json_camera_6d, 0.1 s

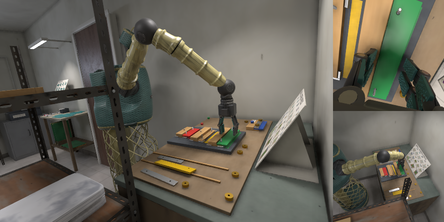R 333 106 925, 12 97 19, 80 2 -61, 58. Camera 404, -12 -97 -19
{"arm": {"position": [0.333, 0.106, 0.925], "rotation": [0.594, -0.224, 0.773, 0.796, 0.022, -0.605], "gripper": 0.058}}

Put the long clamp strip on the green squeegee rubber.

{"arm": {"position": [0.327, 0.077, 0.934], "rotation": [0.664, -0.222, 0.714, 0.738, 0.043, -0.673], "gripper": 0.058}}
